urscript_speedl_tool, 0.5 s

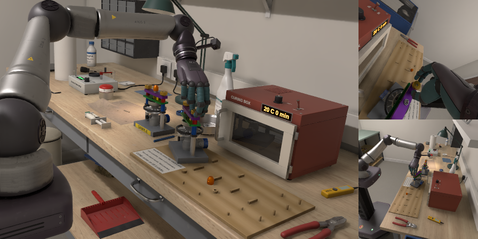R 66 293 997, 0 100 0, 37 0 -93, 29, tips 15 25 124, 24 69 125, 6 69 126, -10 40 66, -21 38 59. Base. Camera 456, 2 31 95, 100 -7 0

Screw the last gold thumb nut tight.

speedl(in_tool([0.001, 0.001, -0.003, 0.01, 0.01, -1.46]), a=5)
rq_move(176)
set_thumb([0.000, 0.000, 0.000])
set_index([0.000, 0.000, 0.000])
set_middle([0.000, 0.000, 0.000])
set_ring([0.000, 0.000, 0.000])
set_little([0.000, 0.002, 0.002])
set_base([0.000, 0.000, 0.000])
